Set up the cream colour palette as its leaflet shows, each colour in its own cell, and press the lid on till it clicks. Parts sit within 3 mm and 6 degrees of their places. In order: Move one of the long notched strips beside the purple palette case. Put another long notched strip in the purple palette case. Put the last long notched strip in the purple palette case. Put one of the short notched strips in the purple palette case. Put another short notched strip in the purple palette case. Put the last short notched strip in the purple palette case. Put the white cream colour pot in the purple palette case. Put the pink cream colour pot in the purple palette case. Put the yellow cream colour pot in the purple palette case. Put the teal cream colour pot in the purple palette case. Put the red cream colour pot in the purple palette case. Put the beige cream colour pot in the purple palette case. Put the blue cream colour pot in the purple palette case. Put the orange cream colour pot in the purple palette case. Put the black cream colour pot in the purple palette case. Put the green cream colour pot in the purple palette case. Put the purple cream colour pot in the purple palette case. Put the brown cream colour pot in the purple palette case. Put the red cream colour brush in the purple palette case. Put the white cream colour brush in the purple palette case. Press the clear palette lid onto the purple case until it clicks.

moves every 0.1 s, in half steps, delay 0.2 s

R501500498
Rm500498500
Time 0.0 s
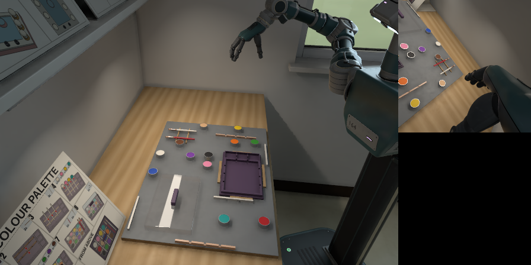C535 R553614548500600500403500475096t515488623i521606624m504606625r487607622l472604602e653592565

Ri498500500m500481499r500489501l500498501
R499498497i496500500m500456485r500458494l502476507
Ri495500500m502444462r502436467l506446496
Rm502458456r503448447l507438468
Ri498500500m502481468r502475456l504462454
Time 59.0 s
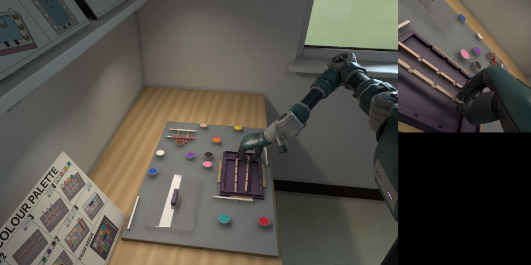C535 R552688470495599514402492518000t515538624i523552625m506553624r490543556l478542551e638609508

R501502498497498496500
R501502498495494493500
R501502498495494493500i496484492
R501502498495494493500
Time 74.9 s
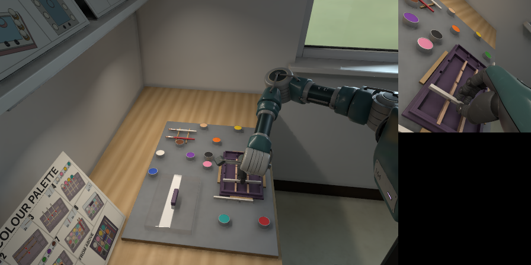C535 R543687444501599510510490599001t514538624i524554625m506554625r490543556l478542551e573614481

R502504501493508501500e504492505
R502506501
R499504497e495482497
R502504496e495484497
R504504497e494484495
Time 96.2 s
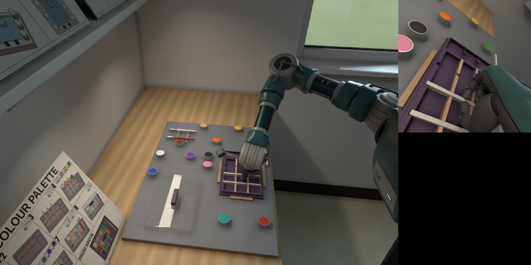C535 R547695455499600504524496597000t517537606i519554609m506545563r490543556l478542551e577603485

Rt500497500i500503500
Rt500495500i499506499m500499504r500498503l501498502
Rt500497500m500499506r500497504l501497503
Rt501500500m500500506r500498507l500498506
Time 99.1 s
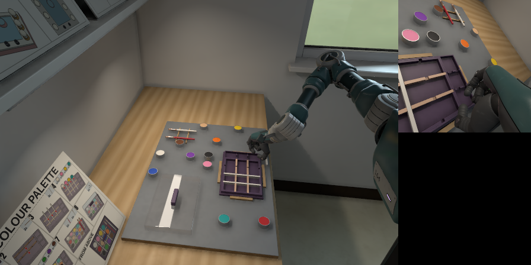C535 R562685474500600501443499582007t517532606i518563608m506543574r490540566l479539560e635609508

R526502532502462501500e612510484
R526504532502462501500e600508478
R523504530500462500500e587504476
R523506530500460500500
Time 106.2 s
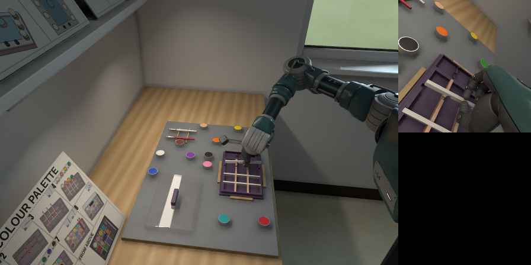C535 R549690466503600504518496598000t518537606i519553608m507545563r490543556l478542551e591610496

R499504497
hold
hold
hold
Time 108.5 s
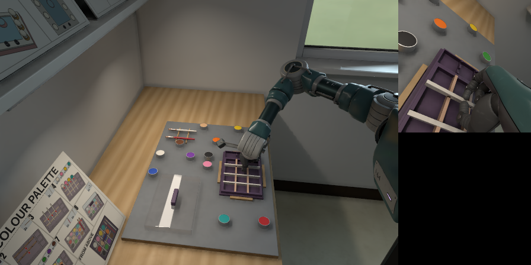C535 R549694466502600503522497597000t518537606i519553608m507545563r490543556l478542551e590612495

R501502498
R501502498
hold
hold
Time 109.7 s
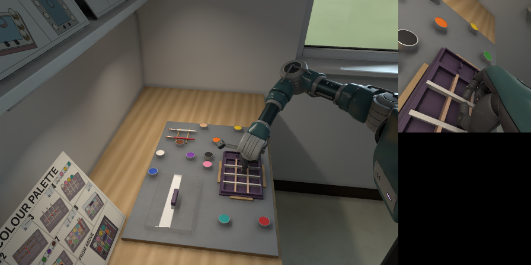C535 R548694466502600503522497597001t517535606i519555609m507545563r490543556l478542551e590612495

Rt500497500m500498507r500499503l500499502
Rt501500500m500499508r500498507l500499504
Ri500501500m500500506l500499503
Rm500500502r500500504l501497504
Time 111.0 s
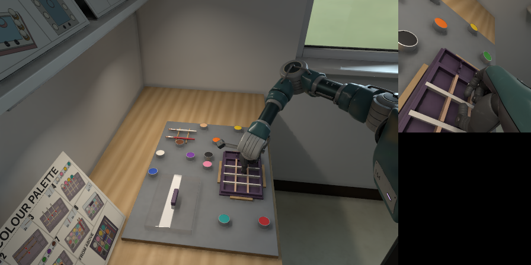C535 R549693466502600503522497597004t518533606i518561608m507543574r490540566l479538559e590611495

R501448498
R503446499
R503452499
R501466498e506476501
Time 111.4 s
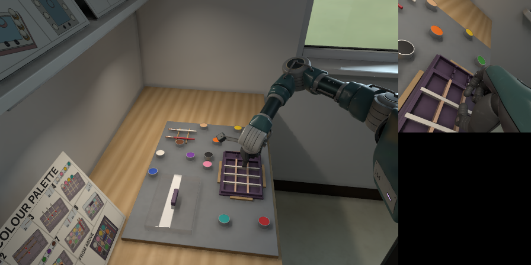C535 R548684466502600503522497597004t518533606i518561608m507543574r490540566l479539560e592608497

R499478497e500476500
hold
hold
hold
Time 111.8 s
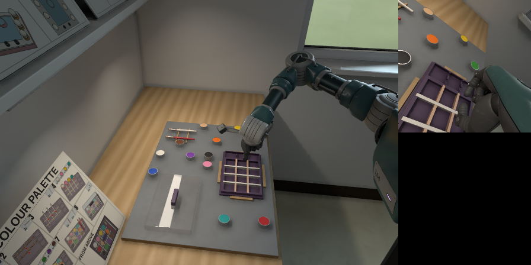C535 R548678466502600503522497597004t518533606i518561608m507543574r490540566l479539560e593604497

hold
Rt500499501i500501502
Rt500493508i498510511
Rt500478517i496526517
Rt500463516i497536514
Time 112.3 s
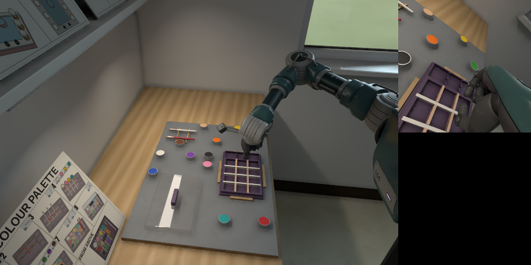C535 R548678466502600503522497597005t518533607i518562609m507543574r490540566l479539560e593604497

Rt500465509i499530505
Rt498476500i501516499
Rt497489498i501507498
hold
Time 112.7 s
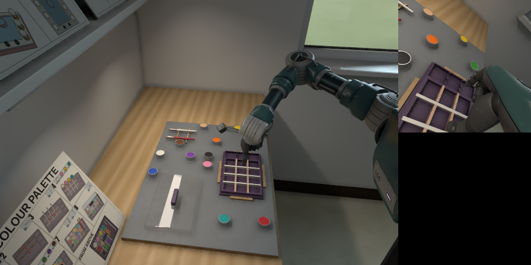C535 R548678466502600503522497597062t518495625i515601625m507543574r490540566l479539560e593604497

hold
B500498500
B501493500
B501484500
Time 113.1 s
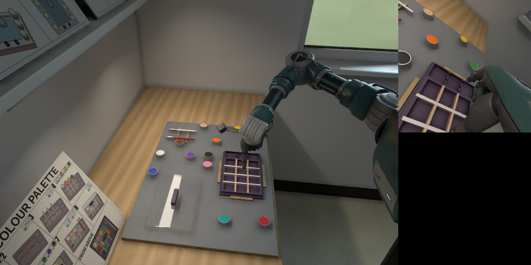C535 R548678466502600503522497597072t515488623i515605624m507543574r490540566l479539560e593604497

B502475500
B503466501
B504460501
B504454501
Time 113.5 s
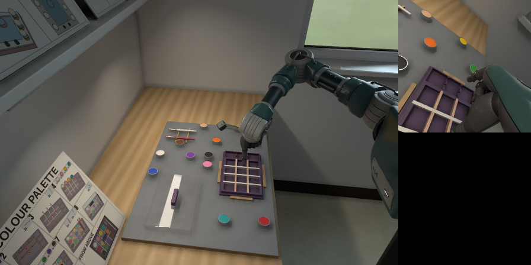C535 R549678473502600503522497597072t515488623i515605624m507543574r490540566l479539560e593604506

B504451500
B504449500
B505448500
R502498496 B505449501
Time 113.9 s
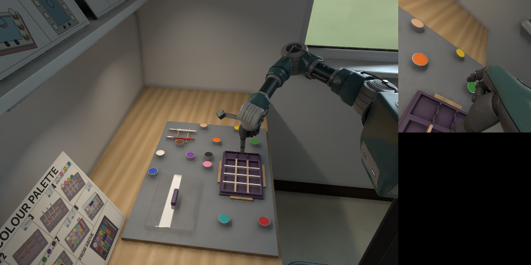C535 R549678493502600503522497597072t515488623i515605624m507543574r490540566l479539560e594604526

B504452501
B503457501
B503463500
B503470500
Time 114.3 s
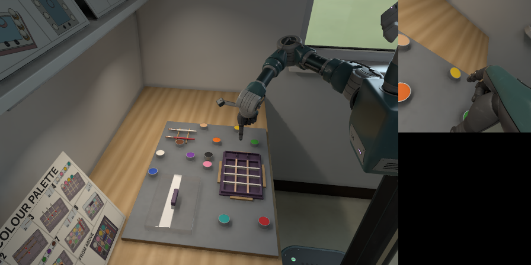C535 R550678514502600503522497598072t515488623i515605624m507543574r490540566l479539560e594604546

B502478500
B501487501
hold
hold
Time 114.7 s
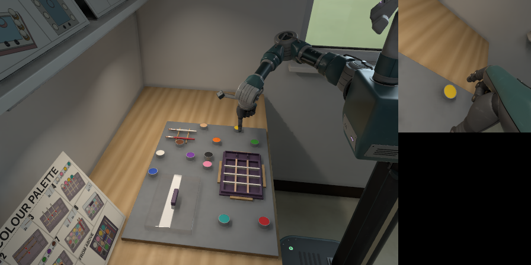C535 R551678525502600503522497598072t515488623i515605624m507543574r490540566l479539560e594604556

hold
hold
hold
hold
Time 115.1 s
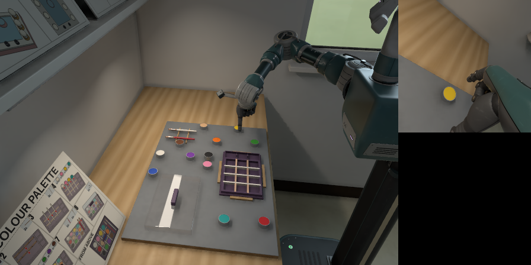C535 R551678525502600503522497598072t515488623i515605624m507543574r490540566l479539560e595604556

hold
hold
R497490496500498500500t500502501i500492502
R490480493500494500500t500508502i500486502e494480495
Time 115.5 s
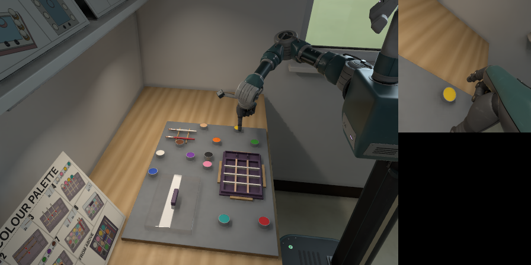C535 R551678525502600503522497598072t515488623i515605624m507543574r490540566l479539560e595604556

R469472482500484500500t500511501i500484501e479466484
R447468472500476500500t500513501i500488500e467468476
R426472464500468500500i500490500
R416476458499466502500i500489500
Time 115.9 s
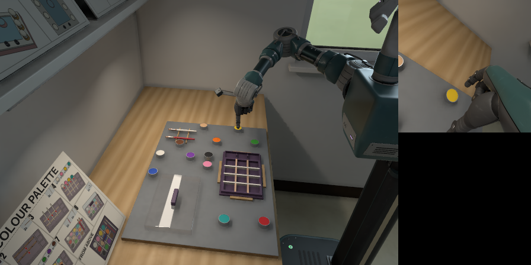C535 R544673522502600503512497599053t515498625i515588625m507543574r490540566l479539560e591598554

R409484454499464502500t500503498i500496500
R407488453499464502500t500508499i500496500
R407492453500466500500t500510500i500498500
R407494453500466500500t500502500i500499500
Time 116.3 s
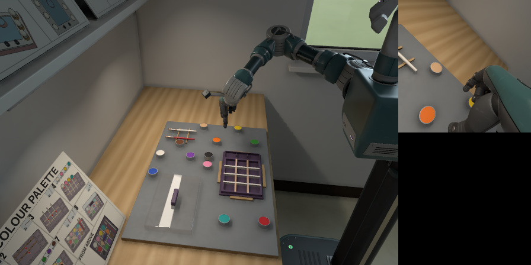C535 R525670514502600502486498599041t515506624i515580626m507543574r490540566l479539560e581596545

R405498453499466502500t501509500i501488499m500500499r500500499l500500499
R405500453499466502500t500501500i500499500m499500500r500501500
R404502454499466502500t500504500
R406504455499466502500t500502500i499505500m500500501r500500501
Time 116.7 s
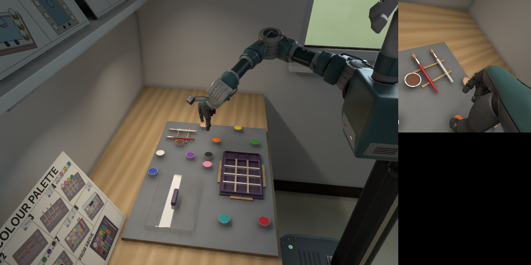C535 R505669505502600502463499593028t515515625i516572625m506543574r490540565l479539559e571596535

R407510453499466502500l500500501
R407514453499466502500
R406520455499464502500
R411524458499464502500
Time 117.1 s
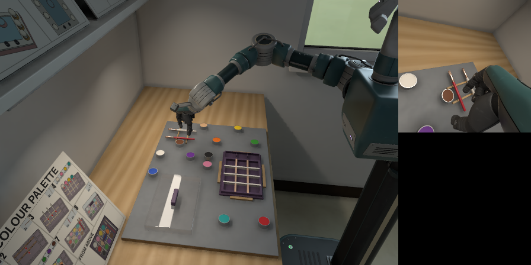C535 R485671496502600502441500581029t515516625i515577625m506543575r490540566l478539560e563599523

R423532462499466502500
R438538468498470504500
R461538480498480504500
R482530491499490502500
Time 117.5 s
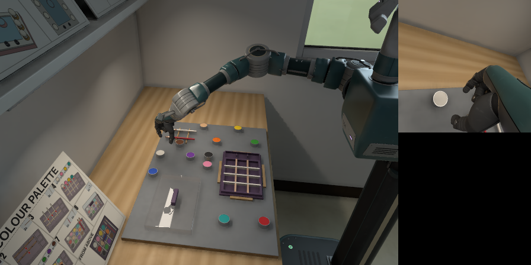C535 R468678488502600502424501564029t515516625i515577625m506543575r490540566l478539560e557606511

R496516498501496503500
hold
hold
R503498499500500500500
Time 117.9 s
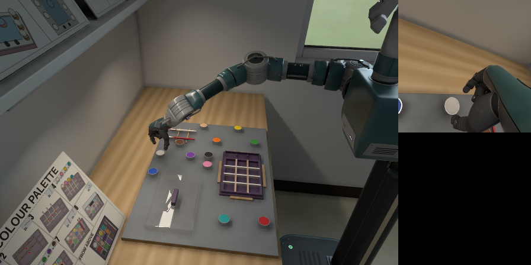C535 R465682487501600502420500561029t515516625i515577625m506543575r490540566l478539560e556609509

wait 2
R501512498
R498524499
R498536499
R499538497t500503500i500497500
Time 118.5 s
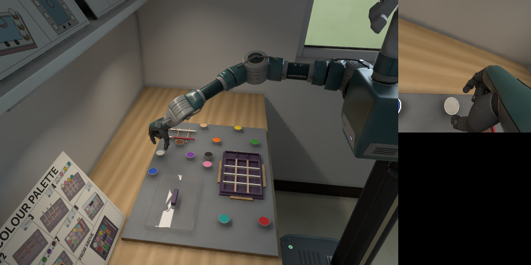C535 R465684487501600501420500561029t515516625i515577625m506543575r490540566l478539560e556611508

R501532498t500505500i500495500
R502520496499500502500
R503510499t500505500i500495500
Rt500504500i500495500
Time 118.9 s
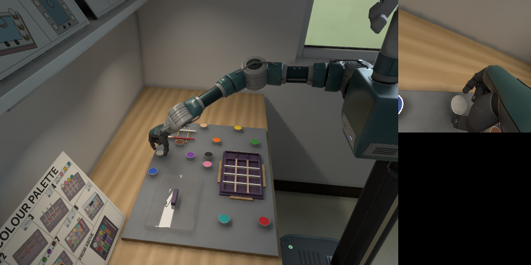C535 R465691487501600502420500560024t515519625i515574625m506543575r490540566l478539560e556615507

Rt500504500i500495500
Rt499500500i500499500
Rt500507499i501494499m500500499r500500499l501500499
Rt501513497i502488497m500500497r500500497l501500497
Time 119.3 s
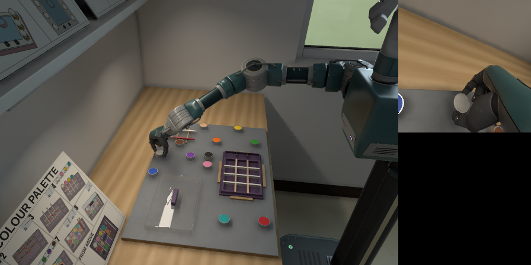C535 R465692487501600501420500561020t515522625i515570626m506543575r490540566l478539560e556615507

Rt501518495i502483495
Rm500500497r500500497
Rt501517495i502482495m500500497r500500497l500500497
Rm500500497
R504498497i502483496m500500497r500500497
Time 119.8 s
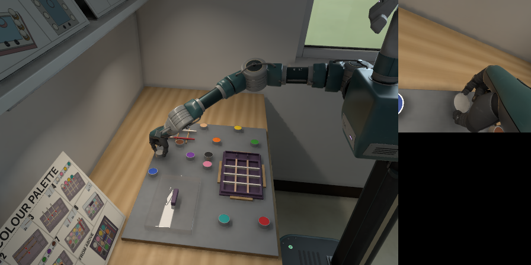C535 R465692487501600501420500561017t515524624i515569625m506543571r490540563l479539557e556615507

Rm500500497r500500497l501501498
R504496497
Rt502517496m500500497r500501497l500501498
hold
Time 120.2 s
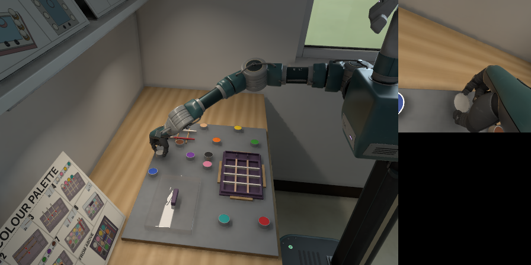C535 R465692487501600501420500561017t515525624i515569625m507544567r491540559l479540554e556615507

Rm500500497l500501498
R503492499m500501498r499501499
R503482499
R507470495
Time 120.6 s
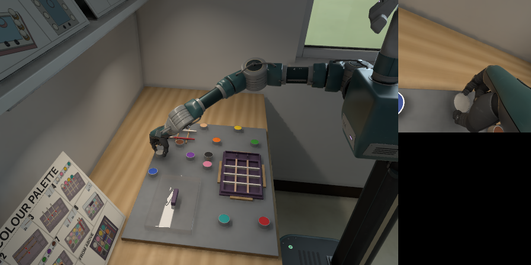C535 R465692487501600501420500561017t516524624i515569625m507544564r491541557l479541552e556615507

R516462486500502500500t501517496m500501499r500501499l500500499
R536460474500506500500
R560462459500508500500
R578470446501508498500
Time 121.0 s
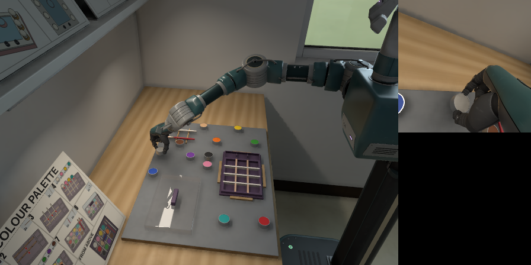C535 R467685486500600501421500561018t516524624i515569625m507545563r490542556l479542551e557610510

R588478440501510498500
R592486437501510498500
R592490436501510498500
R592492436501508498500
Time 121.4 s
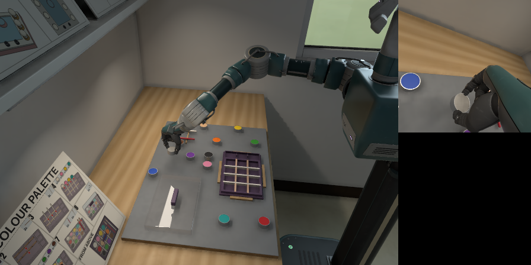C535 R483680475500600501425499567018t516524624i515569625m507545562r490542556l478541550e558604513

R592496436499508497500
R592500436499510497500
R591502435501510498500
R593506434501510498500
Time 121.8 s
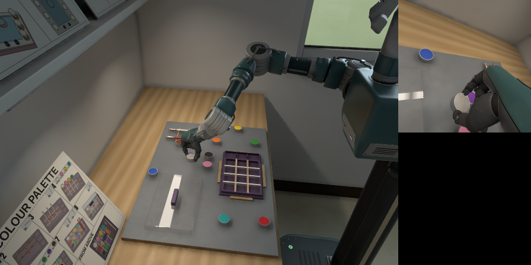C535 R501678462500600501430499571018t516524624i515569625m507545562r490542556l478541550e557602511

R593510434501510498500
R589514438499510497500
R580518442498510499500
R562520456500508500500
